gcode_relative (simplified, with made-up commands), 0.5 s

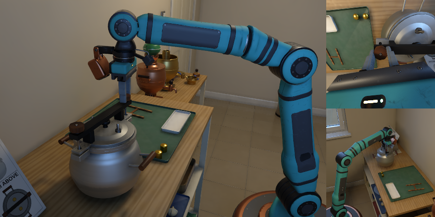R 730 240 267, 0 0 -100, -7 100 0, 32. Camera 414 994 601, 22 -88 -42, -97 -26 4

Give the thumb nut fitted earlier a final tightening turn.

G91 G1 X-0.1 Y-0.8 Z0.0 A0.0 B0.0 C0.0 S47.3
